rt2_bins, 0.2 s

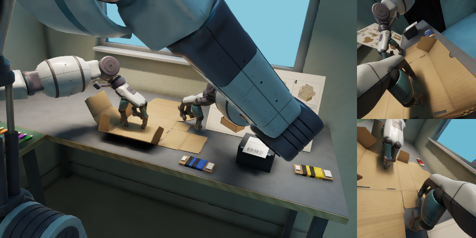R 695 -149 24, 6 8 -99, 59 80 10, 26, tips 24 26 133, 25 91 135, 8 54 93. L 600 63 23, 1 0 -100, -12 99 0, 32, tips 22 -22 153, 21 -94 154, 8 -55 82. Base. Camera -349 -413 575, 86 26 -44, 31 -95 5

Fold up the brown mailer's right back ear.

0 128 128 128 128 128 128 198 128 128 128 128 128 128 128 128 128 128 128 128 128 128 128 218 128 129 128 128 128 128 128 128 129 128 128 128
